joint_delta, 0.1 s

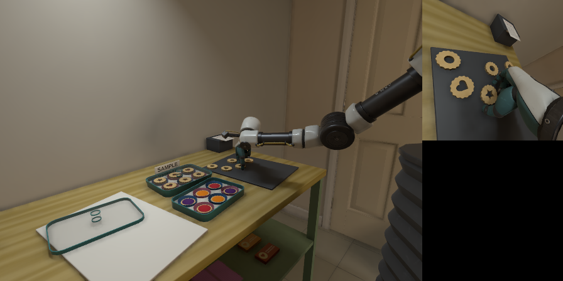R joints 34 26 47 -12 -66 66, 515 -577 23, 0 0 -100, 27 -96 0, 40, tips 15 9 124, 15 84 125, 6 43 74, -10 40 66, -21 39 59. Torso joints 430. Base. Camera 480 440 411, 16 -95 -26, -99 -16 -3

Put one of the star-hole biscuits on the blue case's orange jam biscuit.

R502499494499503501499t500501500i500500500m500500500r500500500l501499499 B500500500
